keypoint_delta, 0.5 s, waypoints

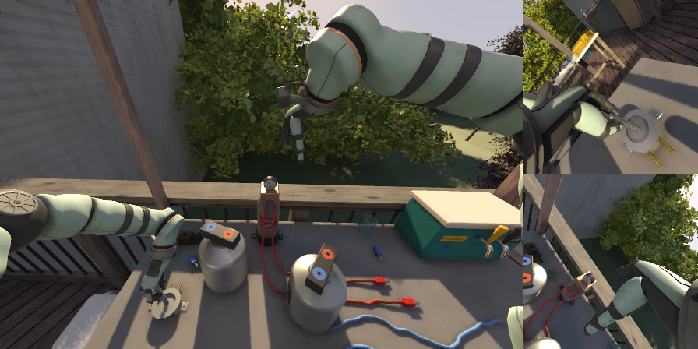R 71 162 369, 0 100 0, -21 0 98, 81, tips 13 -10 103, 18 89 104, 3 90 105. L -292 563 251, 0 100 1, 17 -1 99, 6, tips 13 -30 104, 20 -49 105, 5 -48 104. Base. Camera 667, 1 53 85, 100 -1 0

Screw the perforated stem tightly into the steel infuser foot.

R500500500500499499500500499 L500499500514501479485501518t501490497i500503499m500501500 B499500500
